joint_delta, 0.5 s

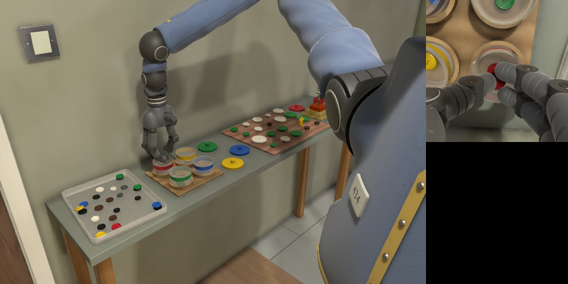R joints -9 117 -8 118 -62 15 82, 528 -643 75, 0 0 -100, 77 64 0, 0, tips 0 -12 177, 15 7 177, -15 12 179. Torso joints 553. Base. Camera 387 376 612, -3 -90 -44, -100 4 -3

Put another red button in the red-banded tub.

R501500497502499497501516t500493500i500511501m500507499 B500500500
